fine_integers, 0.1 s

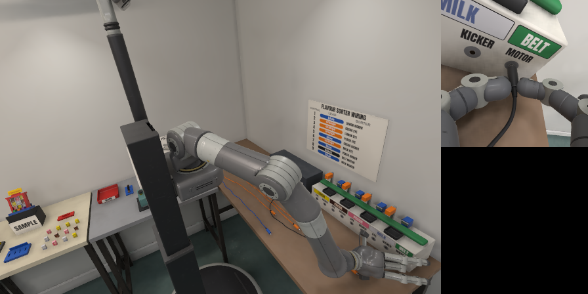R 586 -532 45, 89 -29 -34, -11 -88 47, 5, tips 0 -16 157, 30 95 176, 0 13 160, -30 95 176. Base. Camera -148 -779 882, 36 82 -45, 88 -46 -14
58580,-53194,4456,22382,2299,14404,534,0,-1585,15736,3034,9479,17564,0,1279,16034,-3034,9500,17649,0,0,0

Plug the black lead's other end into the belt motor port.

58874,-53152,4448,22366,2294,14420,0,0,-952,15380,3034,9529,17558,0,189,15412,-3034,9487,17658,7,0,3
